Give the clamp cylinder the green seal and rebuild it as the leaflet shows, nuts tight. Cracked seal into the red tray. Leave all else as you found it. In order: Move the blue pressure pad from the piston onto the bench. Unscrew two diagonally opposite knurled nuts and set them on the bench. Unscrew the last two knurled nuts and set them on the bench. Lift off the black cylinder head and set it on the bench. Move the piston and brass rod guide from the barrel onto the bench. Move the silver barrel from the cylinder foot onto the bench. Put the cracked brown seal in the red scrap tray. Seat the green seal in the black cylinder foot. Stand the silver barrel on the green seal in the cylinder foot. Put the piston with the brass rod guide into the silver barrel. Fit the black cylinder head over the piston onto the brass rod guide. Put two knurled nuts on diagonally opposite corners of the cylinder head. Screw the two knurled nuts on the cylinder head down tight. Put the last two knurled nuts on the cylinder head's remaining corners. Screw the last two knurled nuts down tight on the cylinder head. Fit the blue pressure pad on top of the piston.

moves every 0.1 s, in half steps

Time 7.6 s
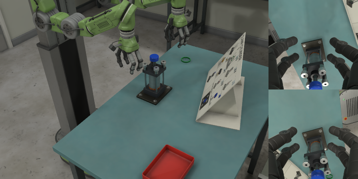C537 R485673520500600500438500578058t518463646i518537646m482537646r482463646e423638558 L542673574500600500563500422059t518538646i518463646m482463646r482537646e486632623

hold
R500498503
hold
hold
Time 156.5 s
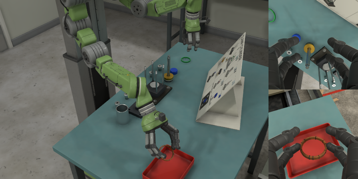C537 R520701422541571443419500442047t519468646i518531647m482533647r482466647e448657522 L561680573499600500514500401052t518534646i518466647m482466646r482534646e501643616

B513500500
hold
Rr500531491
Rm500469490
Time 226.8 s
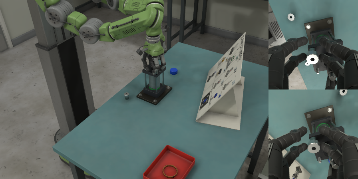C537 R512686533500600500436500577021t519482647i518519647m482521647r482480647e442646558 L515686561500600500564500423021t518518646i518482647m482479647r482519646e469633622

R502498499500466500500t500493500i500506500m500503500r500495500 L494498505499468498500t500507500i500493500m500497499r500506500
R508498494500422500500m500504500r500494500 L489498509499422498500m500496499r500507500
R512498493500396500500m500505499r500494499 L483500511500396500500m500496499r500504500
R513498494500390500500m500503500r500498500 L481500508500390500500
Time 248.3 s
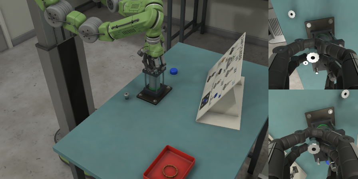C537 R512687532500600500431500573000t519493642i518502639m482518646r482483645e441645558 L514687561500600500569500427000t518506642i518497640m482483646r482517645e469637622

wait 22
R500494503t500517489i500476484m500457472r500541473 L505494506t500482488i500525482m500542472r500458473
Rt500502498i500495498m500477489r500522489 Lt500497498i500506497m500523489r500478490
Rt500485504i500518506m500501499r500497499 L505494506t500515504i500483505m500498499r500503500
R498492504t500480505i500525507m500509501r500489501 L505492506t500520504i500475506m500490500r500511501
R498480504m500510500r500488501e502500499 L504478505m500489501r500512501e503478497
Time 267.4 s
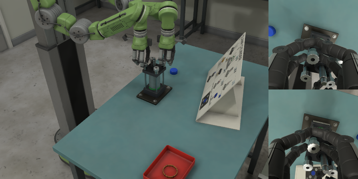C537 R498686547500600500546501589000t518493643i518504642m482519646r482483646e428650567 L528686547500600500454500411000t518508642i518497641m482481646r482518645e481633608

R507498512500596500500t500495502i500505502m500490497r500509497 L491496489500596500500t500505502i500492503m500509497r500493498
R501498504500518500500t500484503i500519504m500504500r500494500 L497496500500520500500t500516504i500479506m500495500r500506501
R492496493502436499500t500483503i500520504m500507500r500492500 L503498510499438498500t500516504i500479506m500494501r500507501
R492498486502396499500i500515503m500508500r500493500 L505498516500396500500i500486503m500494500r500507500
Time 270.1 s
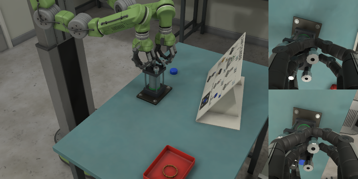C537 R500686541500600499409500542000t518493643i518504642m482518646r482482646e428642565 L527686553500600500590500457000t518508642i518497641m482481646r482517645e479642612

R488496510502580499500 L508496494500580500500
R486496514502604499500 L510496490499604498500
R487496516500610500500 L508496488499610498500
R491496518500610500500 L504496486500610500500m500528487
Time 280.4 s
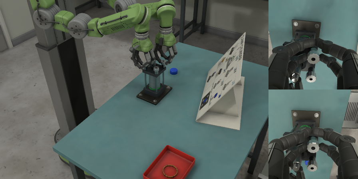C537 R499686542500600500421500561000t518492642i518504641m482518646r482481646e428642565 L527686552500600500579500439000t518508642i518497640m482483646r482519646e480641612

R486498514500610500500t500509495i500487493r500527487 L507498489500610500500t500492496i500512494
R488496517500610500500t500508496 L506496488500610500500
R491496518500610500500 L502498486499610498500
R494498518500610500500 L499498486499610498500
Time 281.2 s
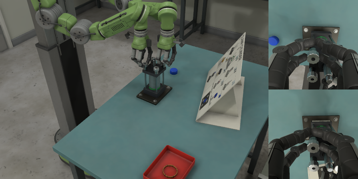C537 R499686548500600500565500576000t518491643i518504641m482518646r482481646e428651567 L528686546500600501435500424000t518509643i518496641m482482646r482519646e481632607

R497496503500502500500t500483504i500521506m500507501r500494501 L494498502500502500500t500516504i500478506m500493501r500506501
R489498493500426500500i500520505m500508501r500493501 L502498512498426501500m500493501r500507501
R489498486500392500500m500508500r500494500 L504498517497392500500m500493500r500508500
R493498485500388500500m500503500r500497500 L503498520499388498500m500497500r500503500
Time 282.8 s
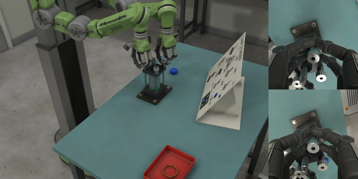C537 R498686543500600500452500588000t518492642i518503640m482518646r482481646e427645565 L528687551500600500548500412000t518508642i518497640m482482645r482519646e480639611

R492496519500610500500 L504496486500612500500t500493497
R495496519500612500500 L502496486499612498500
R499496518500610500500 L497496487497610500500
R502496519500610500500t500506497i500491495m500475488r500527487 L494498487498610501500i500509495m500526488r500474488
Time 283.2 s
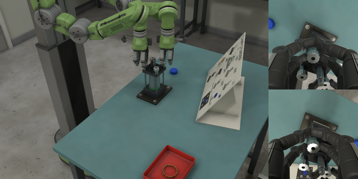C537 R498686547500600500531500595000t518492642i518503640m482518646r482482646e427649567 L528687548500600500469500405000t518508642i518497640m482482646r482519646e481634609

R505496516500610500500t500502500i500498499m500482493r500519492 L492498486500610500500t500498499i500502499m500518493r500481493
R504496512500582500500t500492503i500511504m500496498r500505498 L490496490499584498500t500508503i500489505m500504499r500495499
R497498503502502499500t500484504i500521506m500507501r500494500 L497496503499502498500t500516504i500479506m500493501r500506501
R491498492502426499500i500520505m500507500r500493500 L503498510500426500500i500480505m500493501r500507501
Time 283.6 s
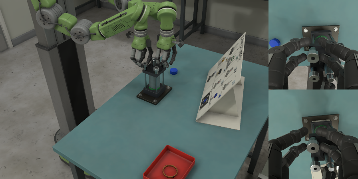C537 R498686548500600500557500582020t518480646i518517645m482521646r482478646e429651567 L528686546500600500443500418020t518520646i518483645m482479646r482521646e481631608

R489498486500392500500t500491502m500508501r500494500 L505498516500392500500m500493500r500507500
R493498485500388500500i500505501m500503500r500497500 L502498519500388500500t500503501m500497500r500503500
R497498484500388500500 L499500521500388500500
R500498484499388498500m500499500r500501500 L495500519500388500500m500501500r500499500
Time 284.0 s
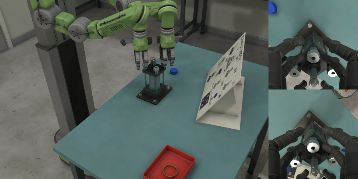C537 R498686544500600500478500598033t518475647i518525646m482526646r482474646e427647566 L528686550500600500522500402034t518525647i518475646m482474646r482526647e481636610

R504500486499390498500 L491500518500390500500
R506500488500390500500t500504500i500496500m500497500r500503500 L490498516500390500500t500495500i500504500m500503500r500496500
R510498490500390500500t500510500i500491500m500492500r500508500 L487498513500388500500t500490500i500509500m500509500r500491500
R509498492499404498500t500511500i500489500m500489500r500511500 L488498510500402500500t500496500i500503500m500503500r500497500
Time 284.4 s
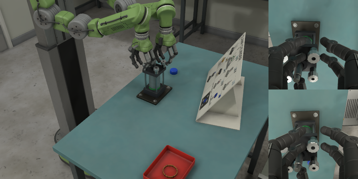C537 R500686542500600500415500552021t518482647i518519647m482521646r482479647e428643565 L527686553500600499586499449022t518518647i518480647m482479647r482521647e479641612

R505498496499446498500t500505498i500493498m500493498r500507498 L491500508500446500500t500493497i500510497m500511497r500489497
R498498501499498498500t500508496i500487494m500485494r500515494 L497500503501500502500t500488494i500518492m500519492r500481492
R489498506500554500500t500513493i500479490m500476489r500525489 L505498496501554502500t500482491i500526487m500527487r500471486
R485496510500592500500t500514493i500479489m500472487r500528487 L509498492500592500500t500487494i500519491r500472487
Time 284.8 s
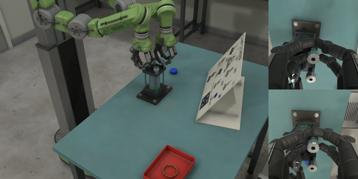C537 R499686542500600500421500561000t518492642i518504641m482518646r482481646e428643565 L527687552499600500579501439000t518507642i518496640m482482645r482519645e480641612

R486496514500608500500i500487493m500473487 L507496489499610498500t500493497i500511495
R488496517500612500500t500508496i500489494 L506496488499612498500
R491496518500612500500 L502496486500612500500
R494496518500610500500 L499496486500610500500
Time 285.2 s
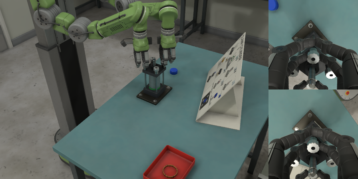C537 R498686545500600500491500600000t518493642i518503641m482518646r482482646e427648566 L529687549499600501509501400000t518507642i518496640m482482645r482518645e481636610

R498496520500610500500 L496496485499610498500
R501498517500610500500i500490495m500474488r500526488 L492496486499610498500i500509496m500525489r500474489
R504496517502610499500t500502499i500497499m500482492r500519492 L487496487500612500500t500498499i500503499m500518493r500481493
R503496513502584499500t500492503i500510504m500495498r500505498 L488498492500584500500t500509503i500490504m500504499r500495499
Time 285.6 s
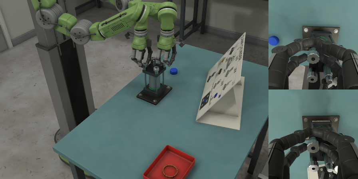C537 R499686548500600500565500576000t518492643i518504641m482518646r482481646e428651567 L528687546500600501435501424000t518508642i518495641m482482646r482519646e481632608

R497498503500502500500t500483504i500521505m500507500r500494500 L496498501498502501500t500517504i500480506m500493501r500506501
R489498493500426500500i500520505m500507501r500493501 L503498513498426501500i500481505m500493501r500507501
R489498486500392500500m500508501r500494501 L505498519500392500500t500509502m500494501r500508501
R493498485500388500500i500505501m500503501r500497501 L502498519500388500500r500504501
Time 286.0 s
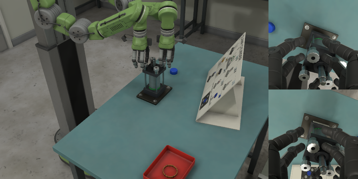C537 R497686546500600500519500598032t518476646i518524646m482526647r482475647e427650567 L528686548500600500481500402032t518524646i518477646m482475647r482525647e481633608

R497498484500388500500 L499498518500388500500i500498500m500499500r500501500
R502498483500390500500r500501500 L497500518500390500500m500501500
R505500483500388500500 L494500518500388500500
R507500487500388500500t500504500i500496500m500495499r500505499 L490498516502388499500t500496500i500504500m500504500r500495500
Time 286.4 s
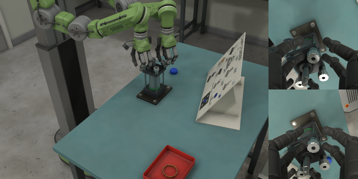C537 R498686543499600500441499581033t518475646i518525647m482525647r482475647e427645565 L528686552500600499559499419033t518525647i518475646m482475647r482525647e480639611

R508498491499388498500t500509500i500491500m500490499r500510499 L486498514500388500500t500490500i500509500m500509500r500490500
R508496494499404498500t500501500i500497499m500497499r500504499 L485498510500402500500t500498499i500502499m500503499r500497499
R503498497499446498500t500506498i500489497m500489497r500512497 L491498508501446502500t500493498i500510497m500512497r500489497
Rt500512494i500481492m500481492r500521491e496448501 L495500504501486502500t500488495i500518493m500520492r500480492
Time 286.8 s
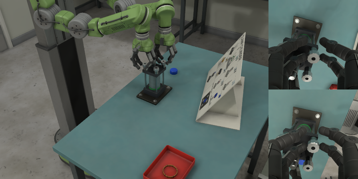C537 R500686541500600500408500538016t518483645i518515645m482519646r482480646e428642565 L526686553500600500592500462016t518516645i518485645m482482646r482520646e479642612

R497498503500500500500t500519492i500474488m500472487r500530486 Lt500481492i500527488m500528487r500471486
Rt500513494i500482490 Li500519490
Rt500507497i500490495m500474488 Lt500493496i500511494r500472487
Ri500491496r500528487 Li500510495
hold
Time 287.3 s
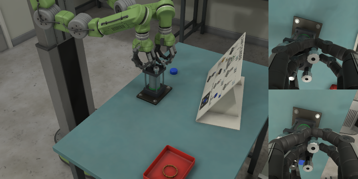C537 R500686541500600500408500539000t518492642i518503640m482518645r482481646e428642565 L526687553500600500592500461000t518508642i518497640m482483646r482519646e479642612

R494498505500528500500 L500498500500528500500
R489498509500572500500 L507498497500572500500
R487496513500602500500 L509498492500602500500
R487498516500610500500i500491495 L507496489499610498500
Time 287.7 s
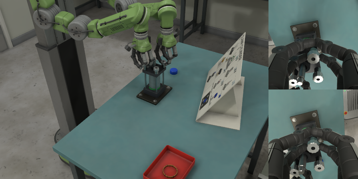C537 R498686543500600500442500581000t518492642i518503640m482518645r482481646e427645565 L528687551499600500559501419000t518508642i518497640m482483646r482519646e480639611

R490498516500610500500 L504496486499612498500
R494496518500610500500 L502498486500612500500t500493497
R497496518500610500500 L499498486500610500500
R499498518500610500500 L493498485497610500500
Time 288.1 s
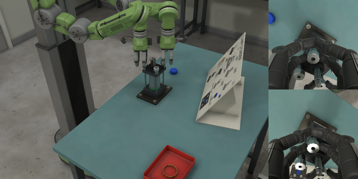C537 R498686546500600500519500598000t518492642i518503640m482518645r482481646e427649566 L529687548500600501481501402000t518508642i518497640m482483646r482519646e481634609

R504498517500610500500t500505498i500493497m500477490r500525489 L492496486497610500500t500495498i500507497m500524490r500476490
R505496516500610500500t500498502i500503502m500487496r500515495 L487496487500610500500t500501501i500498502m500514495r500485495
R502496509502552499500t500487504i500517505m500503500r500499499 L492498496500554500500t500513504i500484506m500498500r500501500
R495498497502466499500t500484504i500521506m500507501r500494501 L499498506500466500500t500517504i500479506m500493501r500506501
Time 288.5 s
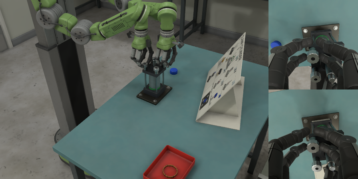C537 R499686548500600500565500576012t518484645i518512644m482519646r482479646e429651567 L528687546500600500435500424011t518515645i518488644m482480646r482520646e481631607

R488498489500408500500i500517504m500508501r500494500 L504498515500406500500m500493501r500507501
R489498486500390500500r500495501 L504498517499390498500t500506501i500491501m500493501
R496498485500388500500m500502500r500498500 L502498522499388498500m500498500r500502500
R500498484500388500500 L498498520500388500500
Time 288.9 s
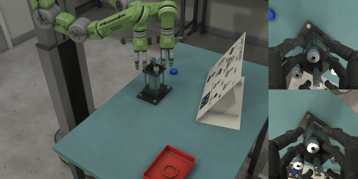C537 R497686545500600500491500600033t518475647i518524646m482526647r482474647e427648566 L528686550500600500509500400034t518525647i518475647m482474647r482525647e481635609

R503498485499388498500 L494500518500388500500
R504500486499388498500r500501500 L493500516500388500500t500499500i500501500m500501500r500499500
R506498488500388500500t500506500i500494500m500494500r500506500 L488498514500388500500t500493500i500506500m500507500r500493500
R510496490500390500500t500512500i500489500m500489500r500512500 L484498513500390500500t500489500i500511500m500512500r500488500
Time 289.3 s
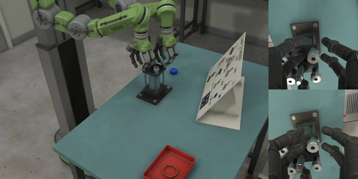C537 R499686542500600500421500561027t518479647i518522647m482523646r482478647e428644565 L527686552500600500580499439026t518521647i518478647m482478647r482522647e480640612

R508498494499420498500t500506500i500495500m500495500r500505500 L486498508500420500500t500496499i500505499m500506499r500494499
R502500499499466498500t500504498i500493497m500493497r500508497 L494500505501466502500t500492496i500514495m500513495r500486494
R494498505500522500500t500508495i500485493m500484493r500518492 L501500502501522502500t500487493i500521490m500523489r500476488
R489498509500572500500t500515492i500477488m500474488r500527487 L507498497500572500500t500484492i500523488m500527486r500471486
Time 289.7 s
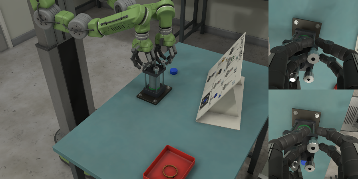C537 R500686541500600500415500552002t518489643i518508642m482518646r482481646e428642565 L527687553500600500585500448000t518508642i518496641m482482646r482519646e479642612

R487498513499602498500m500475488r500528487 L509496492500602500500t500490495i500515492m500527487
R487496516500610500500t500507497i500490495 L507496489500610500500t500492497i500510495
R488496517500610500500m500475488 L506496488500610500500t500493497
R494496518500610500500 L502496486499612498500
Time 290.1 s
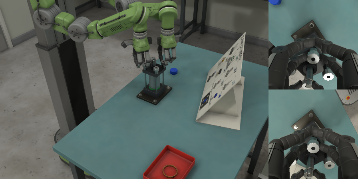C537 R498686544500600499479501598000t518492642i518504640m482518645r482482646e427647566 L529687550500600501522501402000t518508642i518496640m482482646r482518646e481637610

R497496518500610500500 L499496486497612500500
R499496518500610500500 L494496487498610501500
R504496517500610500500t500504498i500493497m500478490r500524489 L492496486500610500500t500495497i500508496m500523489r500475489
R505496516502610499500t500498501i500502502m500487496r500514495 L487496487500610500500t500502501i500498501m500513495r500485495
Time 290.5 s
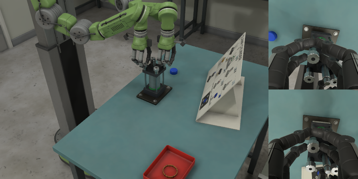C537 R498686548499600500557501582000t518492642i518504640m482518645r482482646e428651567 L528687546500600501443500418000t518508642i518496641m482482646r482518646e481632608

R504496512502582499500t500491504i500512506m500497501r500503500 L488496492500582500500t500509504i500488505m500503500r500497500
R501496507500538500500t500490504i500514506m500500501r500500501 L493496498499538498500t500510505i500486506m500500501r500500501
R498498504 Lt500508503
R497500503 Li500494502
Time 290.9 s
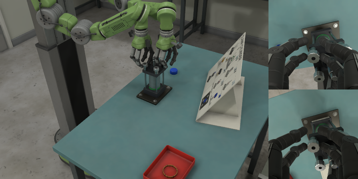C537 R499686549500600500577500564019t518482646i518517646m482520647r482480647e429651567 L527687546500600500423500436019t518518647i518483646m482481647r482521647e481631607

Ri500503500 Lt500501500
R493500498500470500500t500495500i500506500m500503499r500497499 L498500504500472500500t500505500i500494500m500496500r500502499
R489500493500426500500m500504499 L503498510498426501500r500503499
R490500488500398500500r500497499 L505498516498396501500m500496499
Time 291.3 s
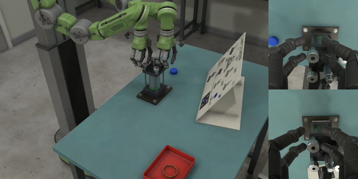C537 R498686548500600500550500586029t518477646i518522647m482523646r482478646e428651567 L528686547500600500450500413029t518523647i518478647m482477647r482522646e481632608

R492498486500390500500m500502500 L504498517500390500500m500499499
R495498484500388500500 L502500519500390500500
R497498484500388500500 L498500520500388500500
R502498486500390500500 L494498518500388500500
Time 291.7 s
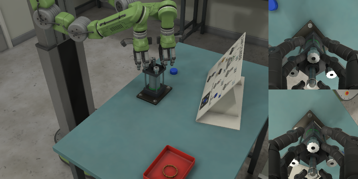C537 R498686544500600500470500596030t518477646i518523647m482524646r482476646e427647566 L528686550500600499530499404031t518523647i518477647m482477646r482523646e481637610

R504498486499390498500 L491498518501388502500
R508498488499388498500 L487500516501390502500
R510500490500388500500i500499500 L484498513500390500500t500499500
R508498494500418500500t500505500i500494500m500495500r500505500 L486498508500418500500t500494500i500506500m500505500r500494500
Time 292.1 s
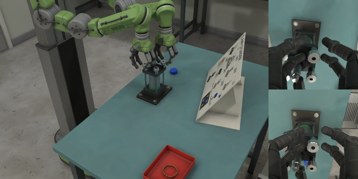C537 R500686541499600500411499545029t518477646i518523647m482523646r482476646e428642565 L526686553500600499589499454030t518523647i518477647m482477646r482523646e479642612

Rt500511500i500488500m500489500r500511500 Lt500488500i500512500m500511500r500489500
R498498501499496498500t500511500m500489500r500511500 L498500501t500492500m500511500r500489500
R497498503499504498500t500504500i500494500m500501500r500498500 L498500501501504502500t500495500i500505500m500501501r500502500
R493500503500528500500i500498499m500496499r500504499 L501500502500528500500t500496498i500505498m500507497r500492497
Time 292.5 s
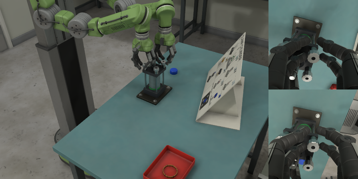C537 R500686541500600500409500541009t518487646i518512647m482520647r482479647e428642565 L526686553500600500591500459009t518513647i518487647m482482648r482521648e479642612

R489500506500562500500t500506497i500489495m500485494r500516494 L506500498500562500500t500488494i500517492m500521491r500478491
R489500509500584500500t500517491i500475486m500471486r500531486 L508500494500584500500t500481489i500528484m500532483r500465483
R489500512500590500500t500526484i500465475m500458473r500544473 L508498491500590500500t500478487i500531479m500540476r500457475
R489498512500592500500t500524484i500468475m500455470r500547469 L504498489500592500500t500480488m500540476r500458475
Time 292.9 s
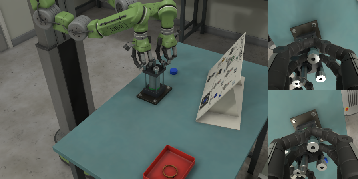C537 R498686543500600500449500586000t518493643i518503642m482517646r482482646e427645565 L528687551499600500551501414000t518506643i518496642m482483646r482518647e480639611

R490498513500592500500t500523485i500469477r500546470 L501498489499592498500t500480488i500528480m500541475r500458474
R493496513500590500500t500524485i500468476m500455470r500547469 L500498487499590498500
R494496515501590502500t500524484i500467475m500454468r500547467 L498496488499590498500t500481488i500527481m500540476r500459475
R494498512501566502500 L495496491499568498500m500540476r500459476
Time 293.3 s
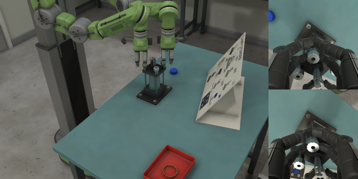C537 R498686546500600500512500599000t518494643i518503641m482517646r482482646e427649566 L529687548499600500489500401000t518505643i518496642m482483646r482518646e481635609

R495498507500532500500 L495496497499532498500i500527482
Rr500547468 L496496501r500460476
hold
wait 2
Lr500459476
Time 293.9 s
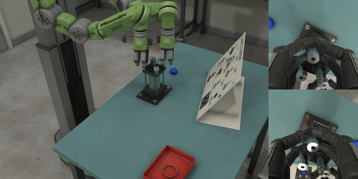C537 R498687546500600499520501598000t518494643i518503641m482517646r482482646e427649567 L529687548500600500481500402000t518505643i518496642m482483646r482518646e481634609

L494496502
hold
hold
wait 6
Le507506492
